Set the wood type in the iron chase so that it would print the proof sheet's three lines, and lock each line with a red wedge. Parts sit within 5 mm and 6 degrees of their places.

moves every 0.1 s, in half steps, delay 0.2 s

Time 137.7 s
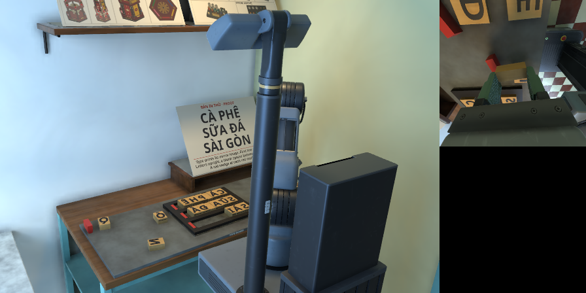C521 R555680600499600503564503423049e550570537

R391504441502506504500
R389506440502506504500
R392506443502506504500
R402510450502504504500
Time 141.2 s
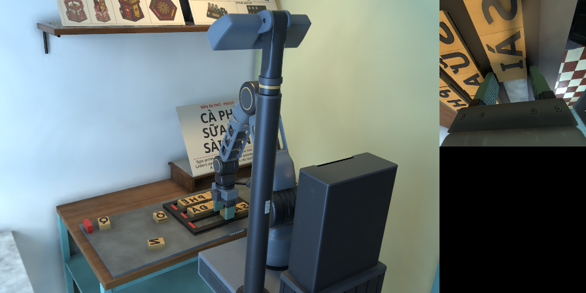C521 R511691576500600499556499417060e533570535

R506472504
R516476513500502500500
R537484532500506500500
R561490553501510497500
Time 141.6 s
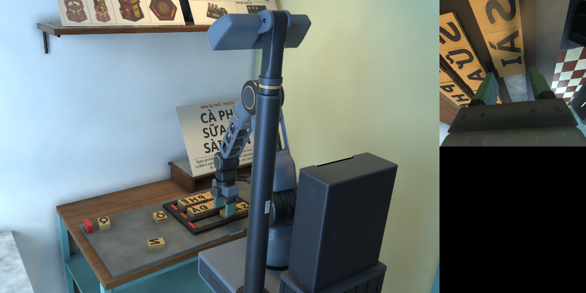C521 R512687576500600499556500417060e534569532

R582494568501512497500
R591494575501514497500
R595496580501516497500
R595496580500514496500
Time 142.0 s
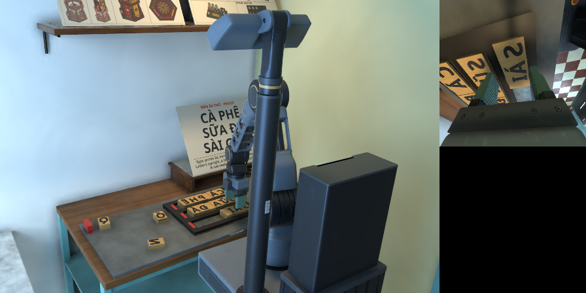C521 R524684586500600500551500414060e539569535

R598498581500514496500
R598498581501516497500
R599500583503516497500
R597502583503514497500
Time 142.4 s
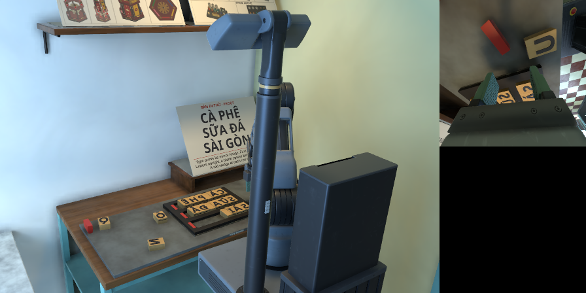C521 R544683604502600500541499409060e546573544

R596504582502514495500
R598506581500514496500
R595506580501514497500
R593508579503514497500
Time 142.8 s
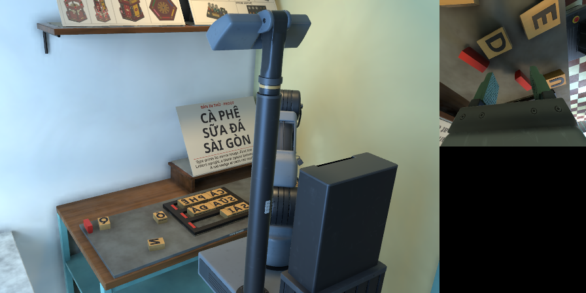C521 R565683622504600500530499405060e555582555

R580508569503514497500
R563508554503510497500
R540508533502506499500
R518506517
